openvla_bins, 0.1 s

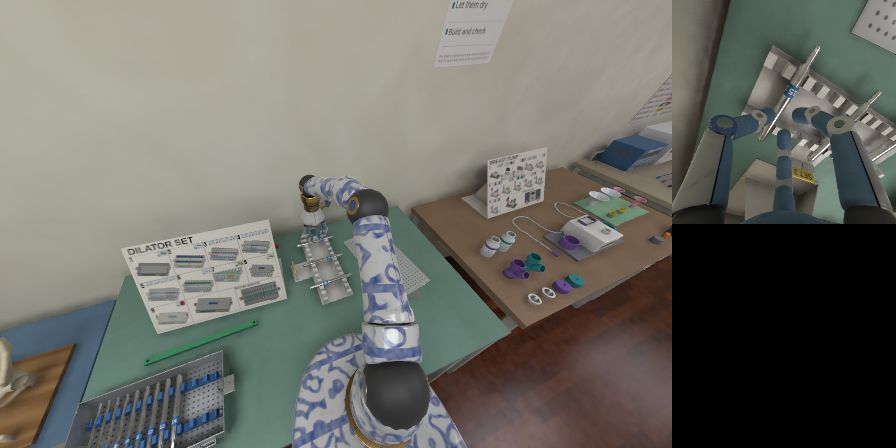R -92 46 953, 0 72 70, 35 65 -67, 23, tips 0 -20 147, 17 10 147, -17 10 147. Base. Camera 768, 0 -72 -70

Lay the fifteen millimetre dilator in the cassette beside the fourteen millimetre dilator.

128 133 133 128 128 128 42 128 128 128 128 128 128 128 128 128 128 128 128
